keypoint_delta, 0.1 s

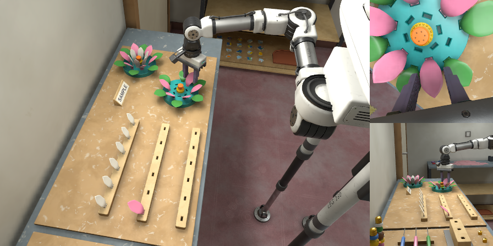R 54 788 898, 2 100 0, -78 2 63, 40. Base. Camera 1652, 3 77 64, 100 -4 0

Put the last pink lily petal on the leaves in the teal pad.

R500491500506499495494499505 B500500500
